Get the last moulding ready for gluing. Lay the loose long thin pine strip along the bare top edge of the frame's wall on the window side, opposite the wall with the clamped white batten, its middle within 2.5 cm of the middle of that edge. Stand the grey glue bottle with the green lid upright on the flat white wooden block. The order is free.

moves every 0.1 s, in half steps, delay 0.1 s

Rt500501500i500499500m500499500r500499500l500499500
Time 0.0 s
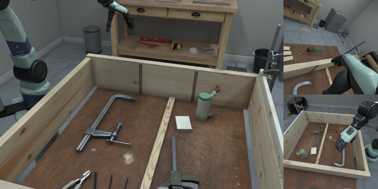C533 R475602552500600500586500550096t515488623i521606624m504606625r487607622l472604602e360557512

R513508494502506500500t500508501i500492501m500495500r500494500l500496503
R535518485504514499500t500512503i500494502m500496500
R565534471507526497500t500508501i500493501m500495500
R589548459509536495500t500503500i500496500m500495500r500495500l500496502
R609556449511544494500i500497499m500495500e567496692
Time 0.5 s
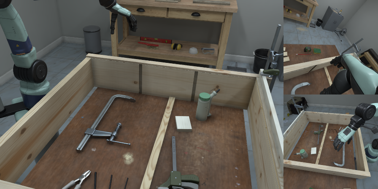C533 R482606549501600503591498542085t515498625i521596626m504600625r488600622l472600605e363555522

R620560443511550492500t500502500i500501500m500498500e590510695
R624562439511552492500t500520501i500492501m500494500
R629566436513552492500t500499500i500499500m500498500l501499501
R626570438513552492500t500496499i500500499
R626570438513552492500
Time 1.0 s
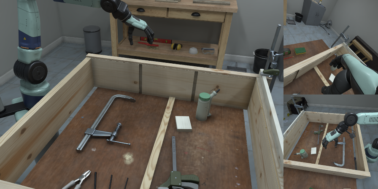C533 R503616540506599509599493514073t515506626i521592626m504595625r488597622l472597606e378558549

R626570440513552492500l500501500
R626568442513552492500i500501500l500501500e631564556
R626568444513552492500e630572548
R624568443513552492500e629580541
R624568443513552492500e627588533
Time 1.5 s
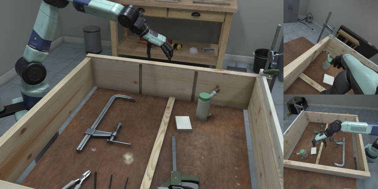C533 R526629529514598514597489480083t515498624i521596625m504596625r488597622l472597606e402568562

R623566445513550492500e626596525
R625566446513550492500
R625566446513550492500
R625566446513552492500
R623568445513552492500
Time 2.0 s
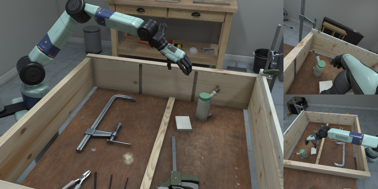C533 R550641518523596516585488449083t515498624i521596625m504596625r488597622l472597606e426586566

R620576451513548492500
R613588460511542494500
R595592474509532495500
R569586488505522497500
R543566496503512496500
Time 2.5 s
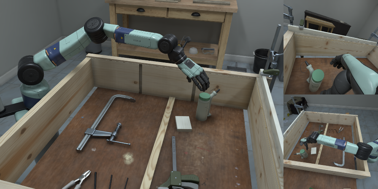C533 R571656510531594515567490427083t515498624i521596625m504596625r488597622l472597606e446610561

hold
R510518501
hold
hold
hold
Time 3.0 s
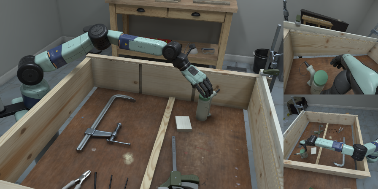C533 R575662510533593515564489424083t515498624i521596625m504596625r488597622l472597606e450617559

R502504500
R508524503e508522501
R515548506
R525574512
R528590514
R529588512
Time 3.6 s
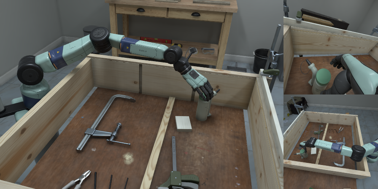C533 R577669511533593514564489424083t515498624i521596625m504596625r488597622l472597606e452621559

R525578510
R517552507
hold
hold
hold
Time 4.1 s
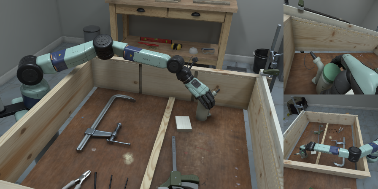C533 R581681512533593514564489424083t515498624i521596625m504596625r488597622l472597606e455630558

hold
hold
Rt500513500i500488500m500488500r500488500l500492503
hold
Rt500513500i500488500m500488500r500489500l500493503
Rt500511500i500488500m500488500r500488500l500485501
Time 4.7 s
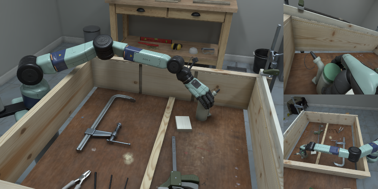C533 R581681512533593515564489424062t515509624i521585625m504585625r488586622l472590609e455630558

Rt500511500i500488500m500488500r500488500l500487500
Rt500498500i500488500m500489500r500488500
Rt501506499i500499499m500501499r500498500l500499499
Rt501519498i500496499m500500499r500501500
Rt502533494i499493498m500499498
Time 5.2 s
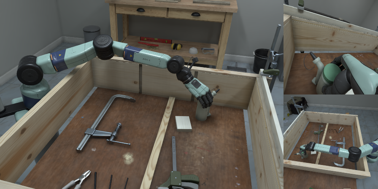C533 R581681512533593515564489424051t515511624i521576625m504577625r488574622l472577609e455630557

Rt502528494i499488498m500495498
R500486500t502527494i499481497m500488498r500496500l500496500
R500462500m501486498
R500440500
R500428500t502527493
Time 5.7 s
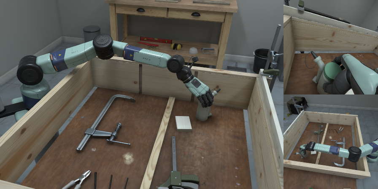C533 R581679512532593515564489424047t515517624i521579625m504579626r488572622l472574609e455630557

R500438500
R500460500i499484497m500489497r500495499
R500478500
hold
Rt501528493r501499499
